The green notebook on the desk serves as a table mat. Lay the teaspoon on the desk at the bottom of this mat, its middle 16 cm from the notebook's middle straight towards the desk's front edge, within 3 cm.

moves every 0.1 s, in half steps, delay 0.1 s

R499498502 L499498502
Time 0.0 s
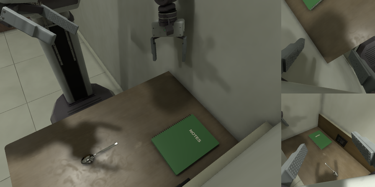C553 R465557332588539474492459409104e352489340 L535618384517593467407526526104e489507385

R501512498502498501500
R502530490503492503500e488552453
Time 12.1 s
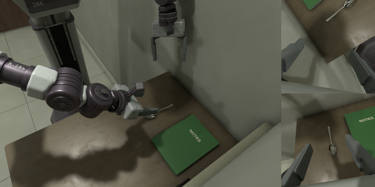C553 R516630340567561543554500416074e410558318 L535618384516593468407526526104e489506385

done
